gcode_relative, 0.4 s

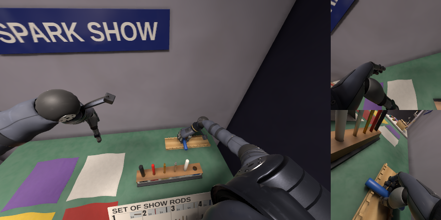R 470 -414 832, 4 -2 -100, 42 91 0, 19, tips 16 32 126, 22 66 125, 3 66 123, -13 74 122, -28 76 109. L 517 48 1204, 0 0 -100, -100 0 0, 96, tips 15 12 123, 21 -106 124, 4 -106 125, -13 -107 122, -28 -104 102. Base. Head -30 40. Camera 124 -43 1551, 66 -39 -64, -50 -86 0

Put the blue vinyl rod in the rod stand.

T1 G91 G1 X0.1 Y-0.2 Z23.7 A0.0 B0.0 C0.0 S4.3
